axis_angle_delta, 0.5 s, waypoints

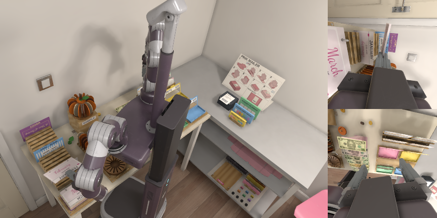R 206 -422 371, 0 1 -100, 1 -100 -1, 94. L 227 339 194, 95 -15 -28, 24 -21 95, 3. Base. Camera -369 819 1434, 22 -67 -71, -89 -44 13

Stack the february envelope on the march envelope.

right position: 0.0 0.1 0.0; rotation: -0.58 0.27 -0.76 0.6
left position: -9.0 1.5 -5.6; rotation: -0.79 -0.13 -0.60 12.6; gripper: 0.0
base: 0.0 0.0 0.0
